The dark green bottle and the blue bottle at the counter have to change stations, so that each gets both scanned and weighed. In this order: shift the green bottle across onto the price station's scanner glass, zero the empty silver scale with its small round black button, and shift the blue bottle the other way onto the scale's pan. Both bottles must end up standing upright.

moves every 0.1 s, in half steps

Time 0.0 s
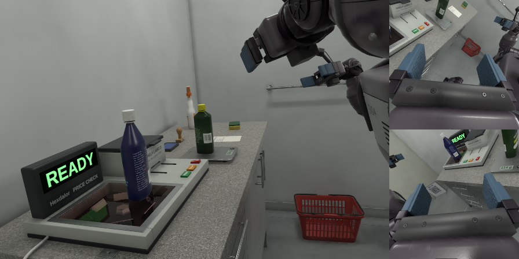C513 R604517514406506466471542586094e687587507 L534494385491528595595473517094e562499258

hold
R490508502
R472520504
R449534508
R425546512
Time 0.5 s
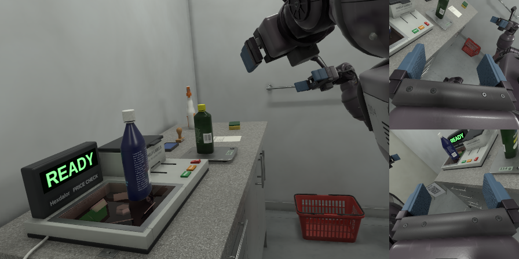C513 R596522515406506466471542586094e684589507 L534494385491529595595473517094e562499258

R409548514
R399546518
R394536518501504494500
R390528519504510485500e451474564
R392516519509516478500e454450582
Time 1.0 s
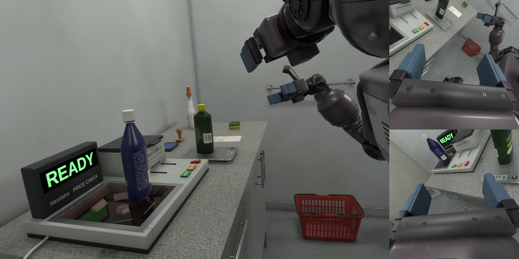C513 R569532519406513469477542588094e672590516 L534494385491528595595473517094e562499258

R398506520510522472500e455428592
R410496520511524468500e452408594
R418490517511522468500e445398591
R424484516511522468500e440390584
R428480517511524468500
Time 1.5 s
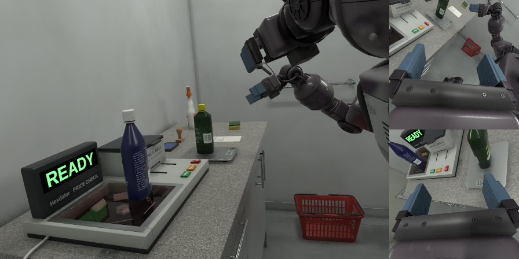C513 R546530523409541490505535593094e658567539 L534494385491529595595473517094e562499258

R432474517511524468500
R436472516511522468500
R440476515510520472500
R448480514509518476500e447378524
R455484513507516479500e456390515
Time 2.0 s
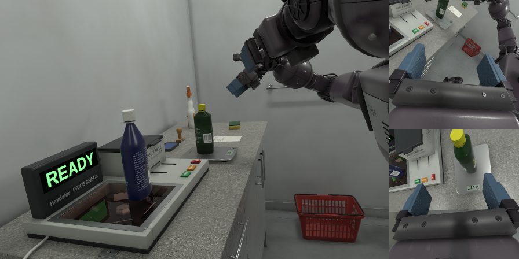C513 R531525527422562509529522593094e642534551 L534494385491529595595473517094e562499258

R460484514507516481500e449420508
R460486516507514483500e434468504
R458490517505514483500e417504501
R456494517505514481500e409518498
R442500519507514479500e396516492
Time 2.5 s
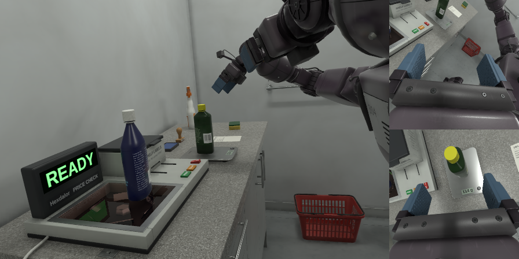C513 R520523530434572521542512590094e623526552 L534494385491529595595473517094e562499258

R429508523509516476500
R439518522507514479500e417494485
R462522518506510487500e456492491
R487514510503506495500
R497508505
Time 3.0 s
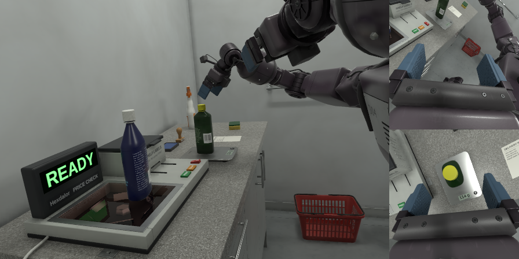C513 R508526534448580531552500586094e606526549 L534494384491528595595473517094e562499258

hold
R500500500
hold
hold
R488514500500498500470
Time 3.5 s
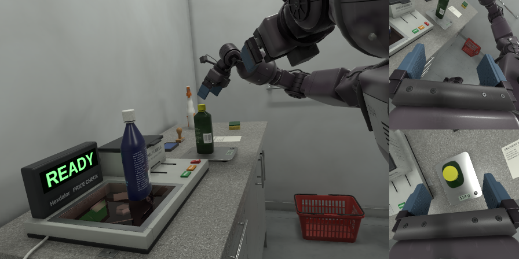C513 R508527534448580531552500586094e606527549 L534494385491528595595473517094e561499258

R478526501
R469542507
R466548513
R472546514
R480532513500502500500
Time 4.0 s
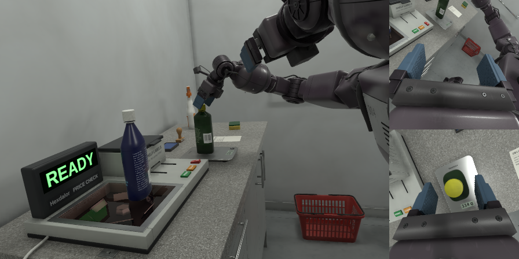C513 R500537537448580531551500586064e602532547 L534494385491529595595473517094e561499258

R485524510
R489518506
R495510505
R498502502
hold
R500500500500500500460
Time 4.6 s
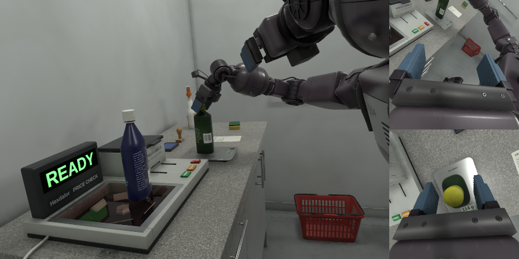C513 R498540538448580531552500586064e601533547 L534494385491528595595473517094e561499258

R500500500
hold
hold
hold
hold
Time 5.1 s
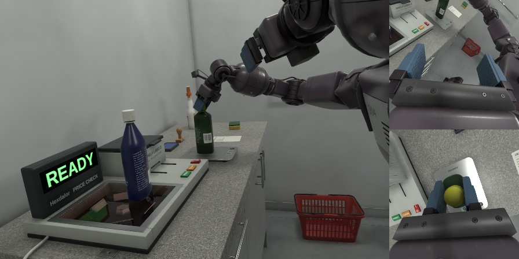C513 R498540538448580531552500586031e601533547 L534494385491528595595473517094e561499258

hold
hold
R500498500
R500488500500500500504
R500472500
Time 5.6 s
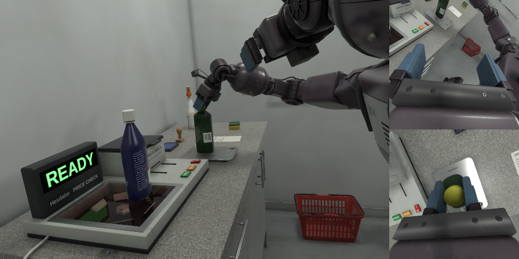C513 R498539538448580531552500586031e601533547 L534494385491529595595473517094e561499258

R500454500
R500446500
R500452500
R500468500
R500484500
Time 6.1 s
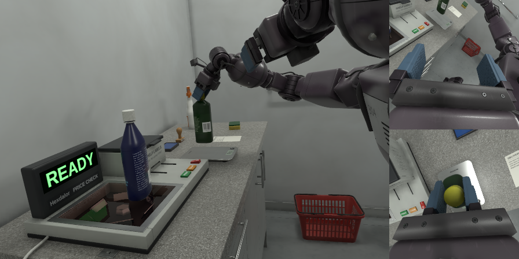C513 R498528538448580531552500586031e598528546 L534494385491528595595473517094e561499258

hold
hold
hold
R495498481500498500500
R489496457500494500500
R481492426500490500500
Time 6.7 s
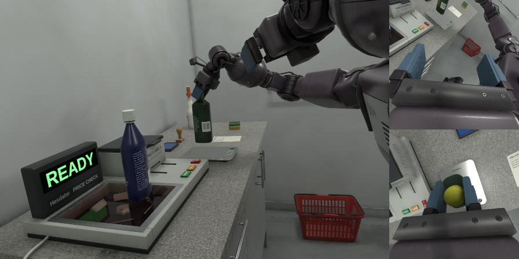C513 R497527534448580530550500586031e596528546 L534494385491529595595473517094e561499258

R474490407498488500500
R470490395500486500500
R469490391500484500500
R471490389500484500500
R471490389498482500500
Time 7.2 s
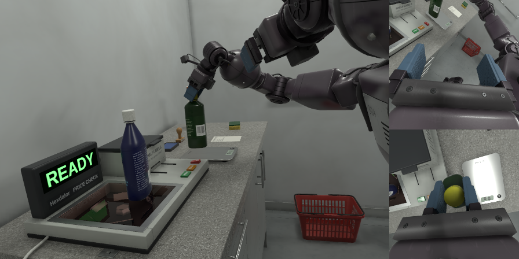C513 R490525507444580524539500592031e581529538 L534494385491529595595473517094e561499258

R471492389498480500500
R469494389500480500500
R469494389500480500500
R469494389500480500500
R471496389500478500500
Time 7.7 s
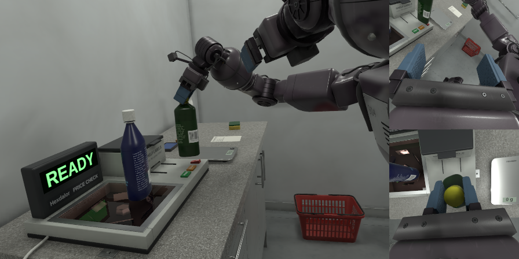C513 R483523478441580513522500598031e565528526 L534494385491529595595473517094e561499258

R471498389500478500500
R471500389498478500500
R471500389498478500500
R471500389498478500500
R471498389500480500500
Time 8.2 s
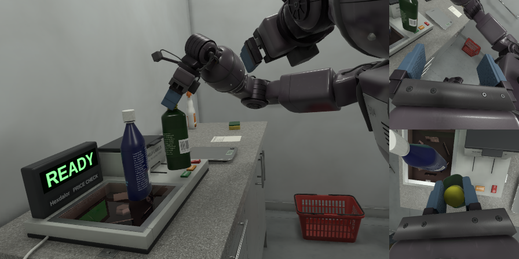C513 R476523448440580501502500600031e551527510 L534494385491529595595473517094e561499258

R471500389500480500500
R471498389500480502500e460496421
R471500389498480502500
R467498390498482500500
R460500395500484500500
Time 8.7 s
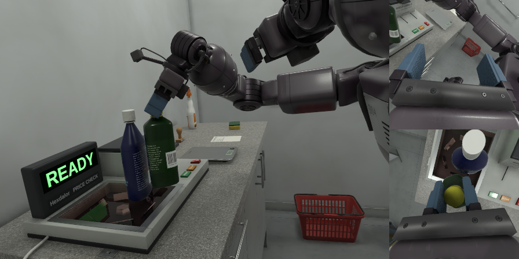C513 R468523419441580490485500599031e540524489 L534494385491529595595473517094e562499258

R453498402500484500500
R443500430498488502500
R438502463498490502500
R436518494
R441534509500496500500
